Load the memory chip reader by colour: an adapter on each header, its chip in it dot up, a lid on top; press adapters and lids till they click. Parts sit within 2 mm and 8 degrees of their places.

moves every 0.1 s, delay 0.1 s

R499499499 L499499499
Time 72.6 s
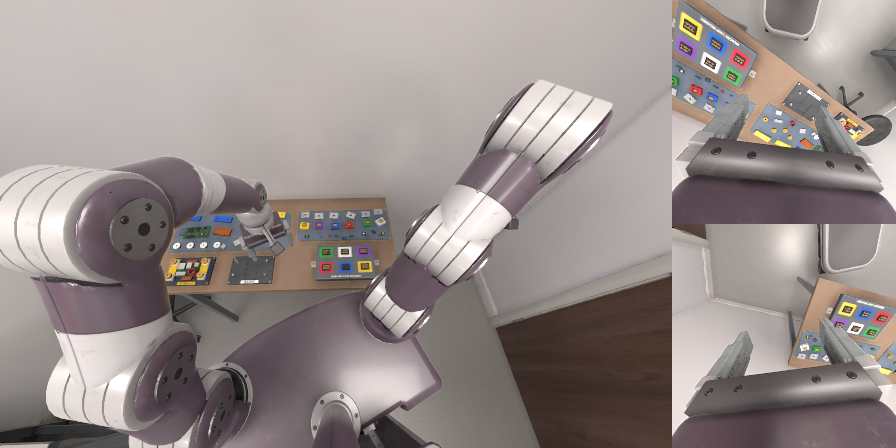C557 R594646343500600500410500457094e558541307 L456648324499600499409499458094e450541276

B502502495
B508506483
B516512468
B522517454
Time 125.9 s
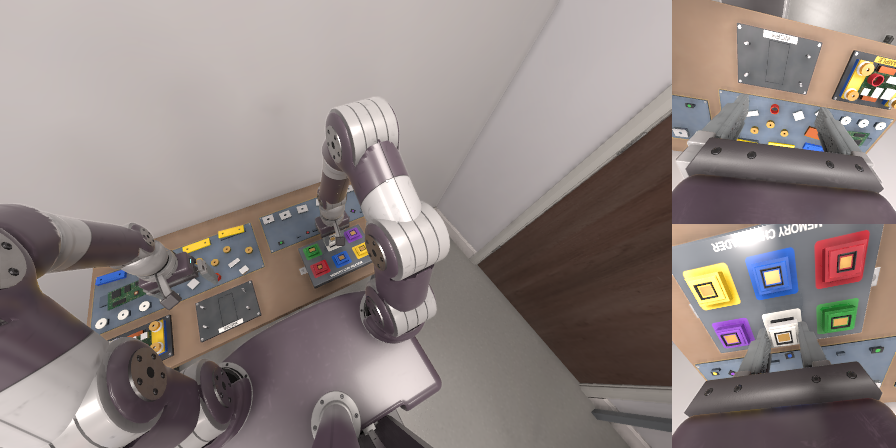C557 R498675348500600500410500456039e510553323 L410649296500600499409499458094e432536261

R500507499
R500508499
R501507500
R501508499
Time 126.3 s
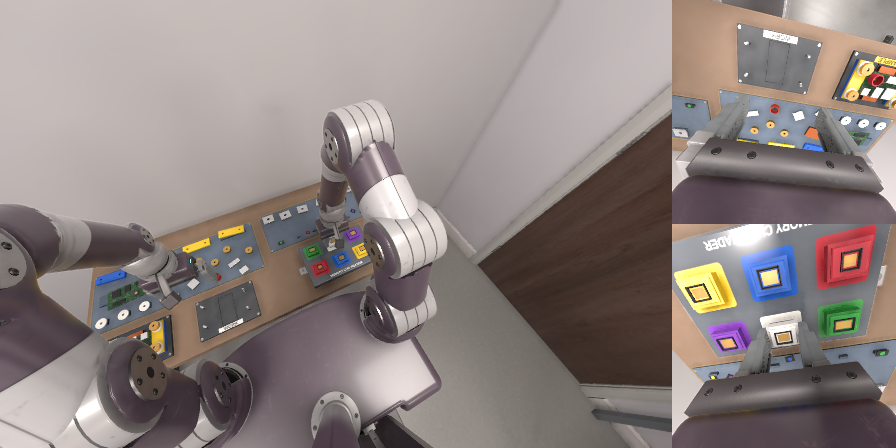C557 R498678348500600501410500457039e509555324 L410649296500600499409499458094e432536261

R501511499
R501513499
R501515499
R500513500
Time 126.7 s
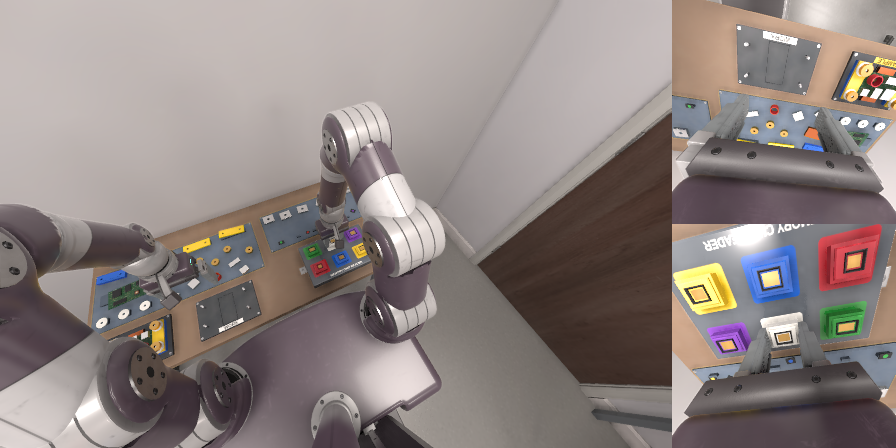C557 R498679349501600501410501457040e509557326 L410649297500600499409499458094e432536262

hold
hold
hold
R500504499
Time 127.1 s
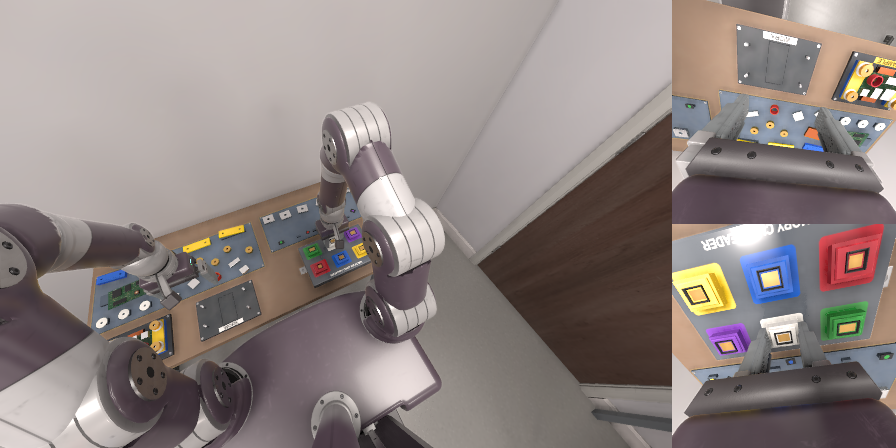C557 R498679349501600501410501457039e509557327 L410649297500600500409499458094e432536262

R500498499
R499497499
hold
hold
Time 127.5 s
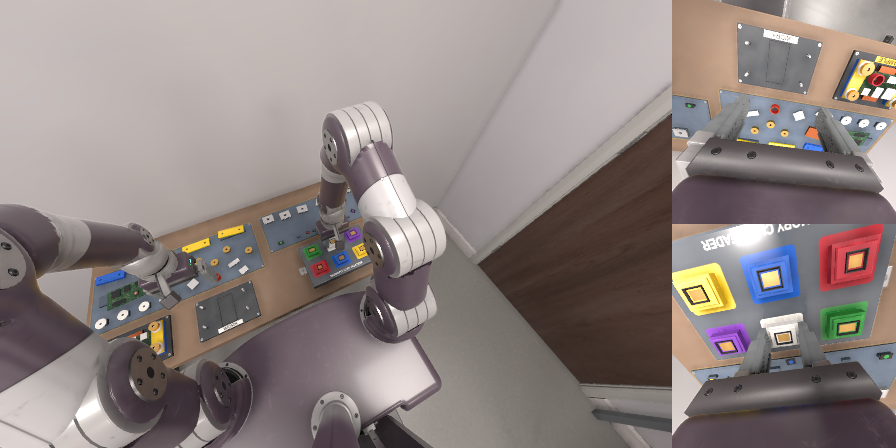C557 R498679347500600501410501457039e509556325 L410648296500600499409499458094e432536261

hold
R499497499500500501511
hold
hold
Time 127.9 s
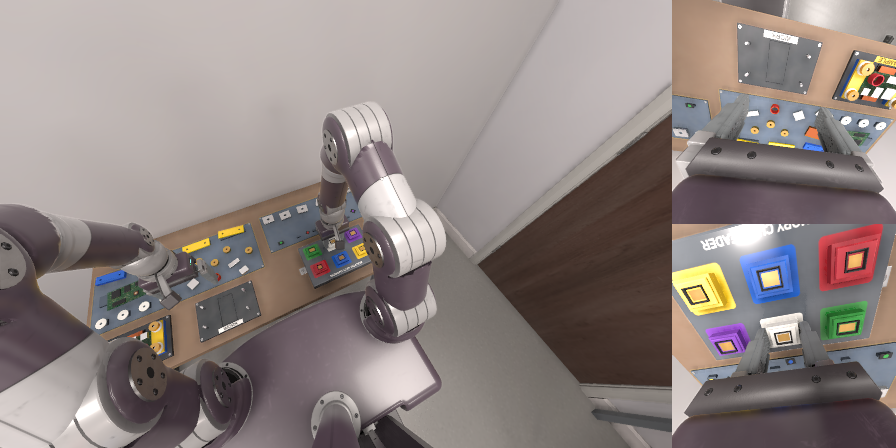C557 R498679348500600501410500457050e509556325 L410649296500600499409499458094e432536261

hold
hold
hold
hold
R499495500
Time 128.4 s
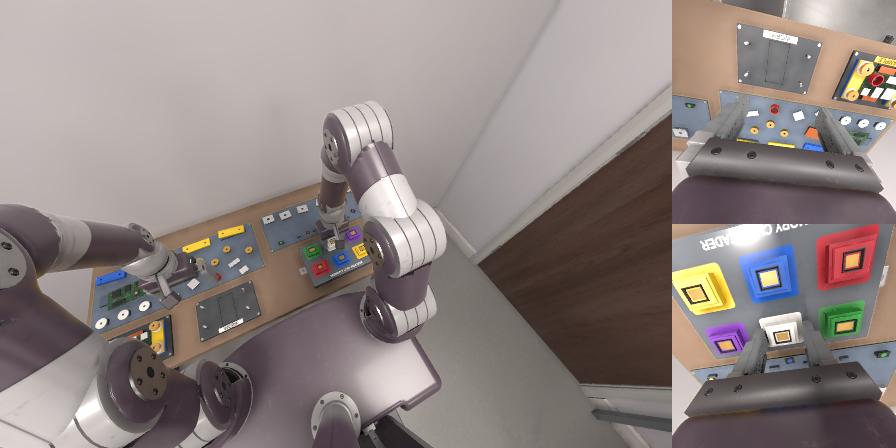C557 R498679348499600501410500457050e509556325 L410649296500600499409499458094e432536261

R496491501500499500500
R491491504500493500500
R485492508500485500471
R480493511500476500500
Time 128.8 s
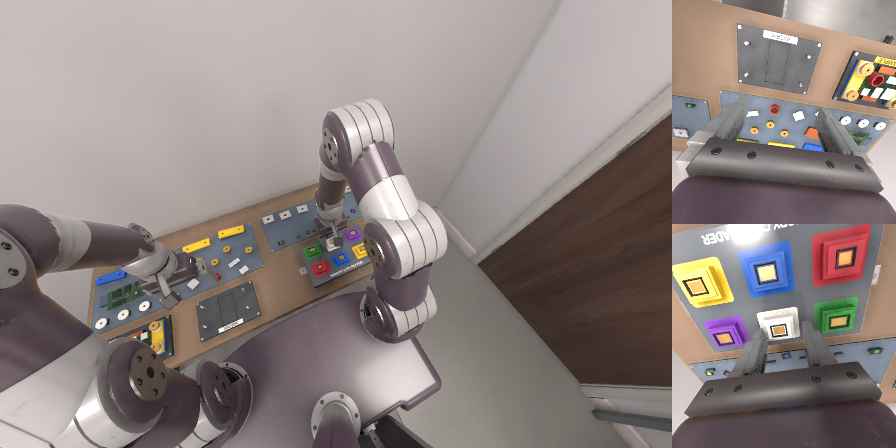C557 R495676349499600501412500453050e509555324 L410649296500600499409499458094e432536261

R477495513500469500500
R475497514500466500500
R474500514500466500500
R475503514501467500500
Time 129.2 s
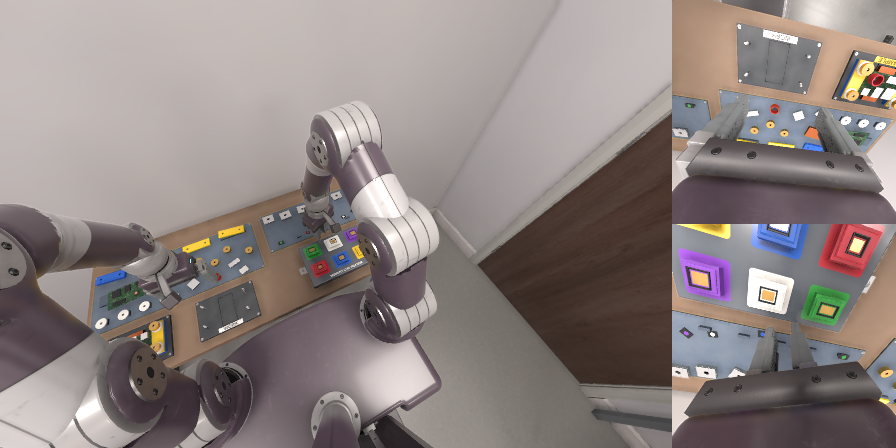C557 R485674355500600500440500420021e504556325 L410649296500600499409499458094e432536261

R477507513501467500500
R481510510500472501500
R488512507500480501500
R494510504501488501500
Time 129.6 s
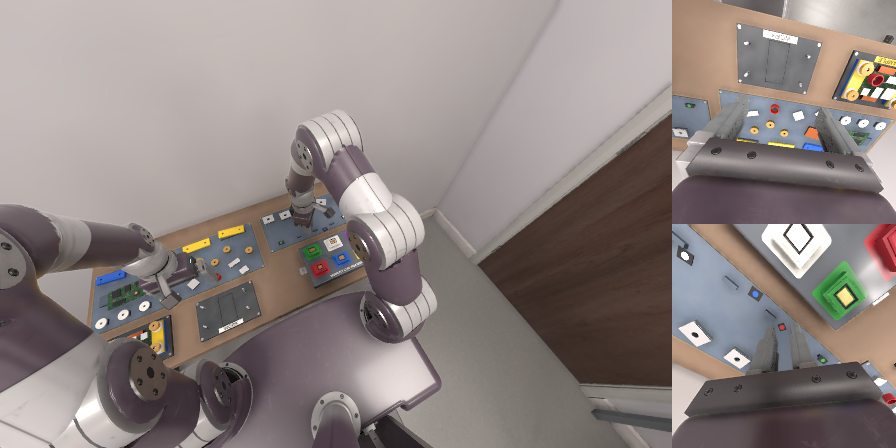C557 R475677360500600500485500401021e498562328 L410649296500600499409499458094e432536261

R498506501501495500500
R500503499
hold
hold
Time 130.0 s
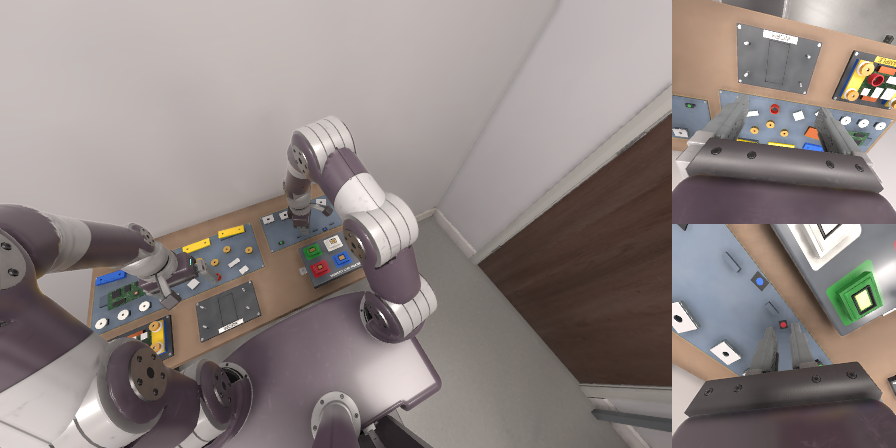C557 R473681361500600500496501400021e496565329 L410649296500600499409499458094e432536261

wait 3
R502500500
hold
R501499499
hold
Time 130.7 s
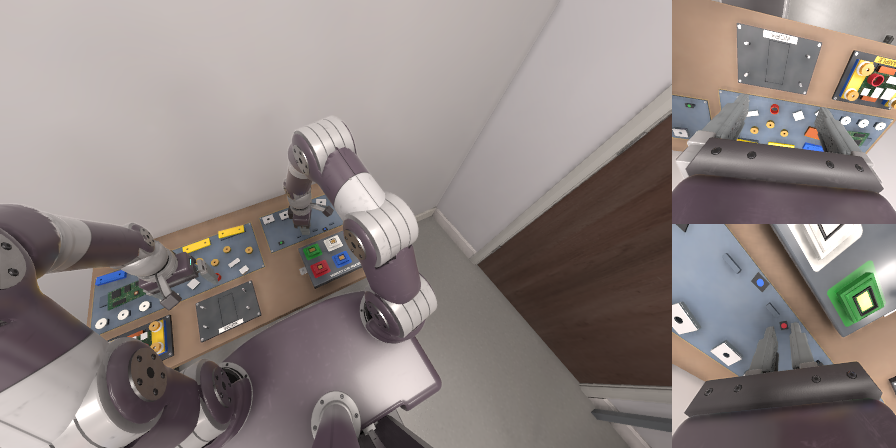C557 R474681362500600501496501400021e496565330 L410649296500600499409499458094e432536261

hold
R500505499
R500510499
R501510500500500501500
R501507500
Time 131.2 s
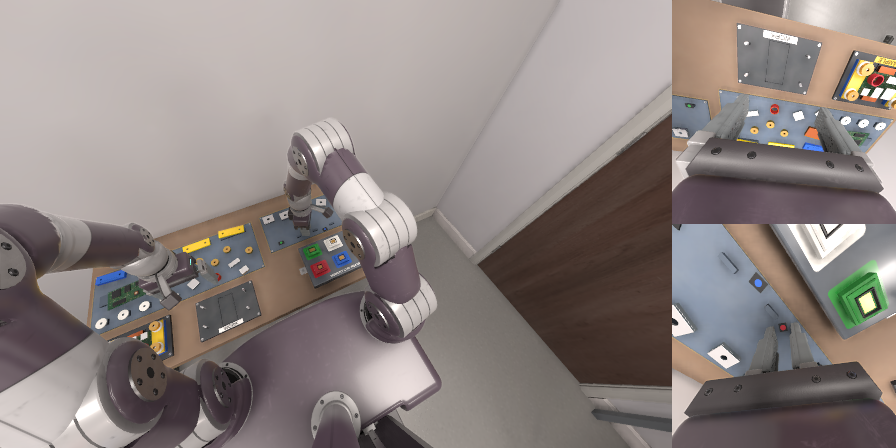C557 R473683361500600501496501400021e495567330 L410649296500600499409499458094e432536261

R501504499
R500502499
hold
hold
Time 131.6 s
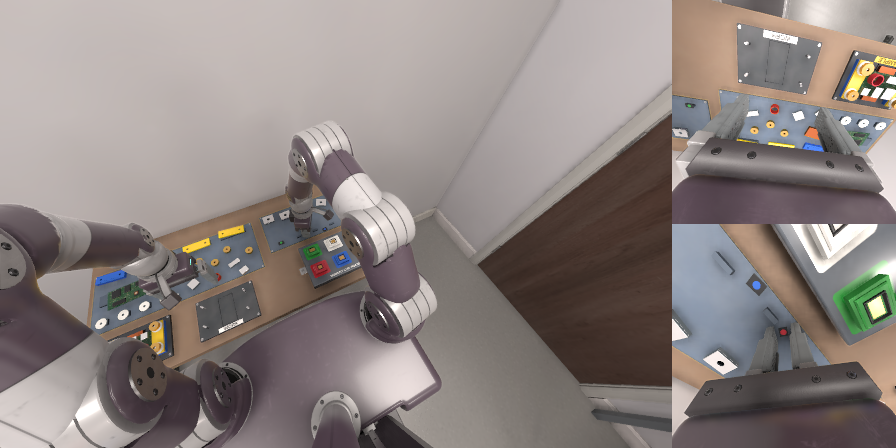C557 R474685361499600500496500400021e495569331 L410649296500600499409499458094e432536261

R500500500500500500487
hold
hold
hold
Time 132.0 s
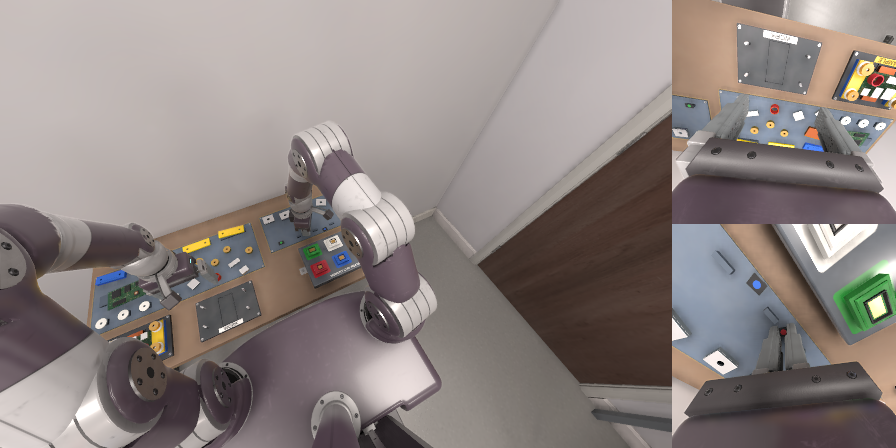C557 R473685362500600500496500400011e495569332 L410649296500600499409499458094e432536261

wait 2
R501494498
R502487495500499500500
R505482487500497500500
R508481479500493500500
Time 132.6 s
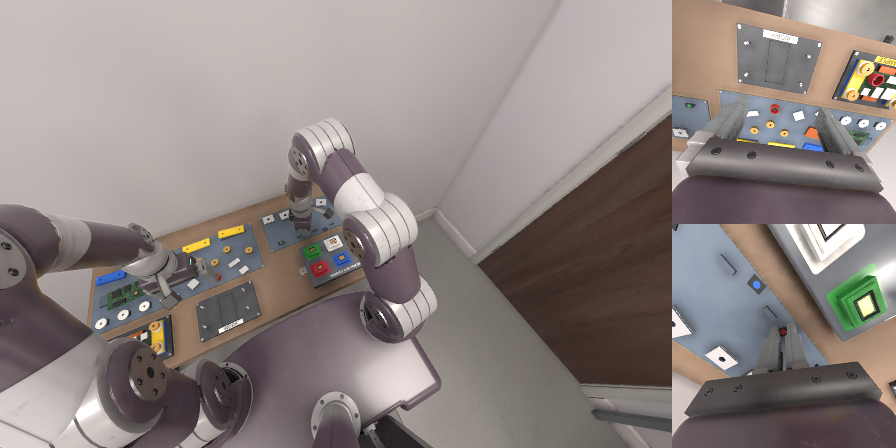C557 R474682360500600500497500400011e496566330 L410649296500600499409499458094e432536261

R511480471500489500500
R513481465500486500500
R514483461500485500500
R514486460499485500500
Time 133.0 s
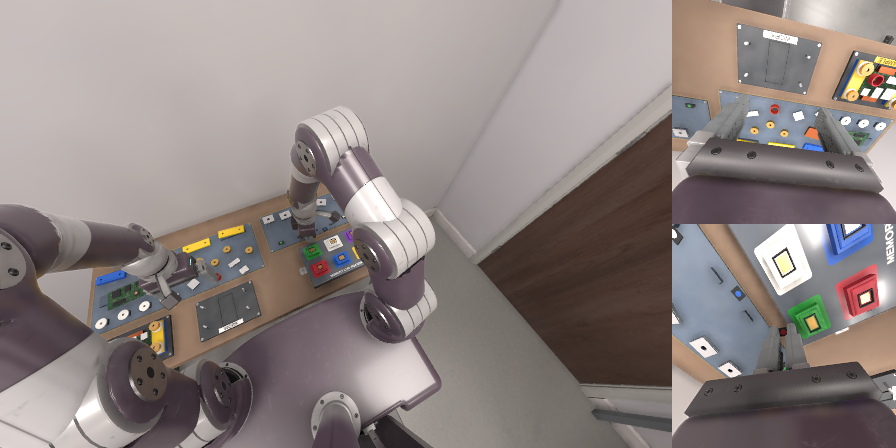C557 R479674347499600501515501401011e500556321 L410649296500600499409499458094e432536261

R514489459499485500500
R514493460499485499500
R513499465499487499500
R511504472499490500500
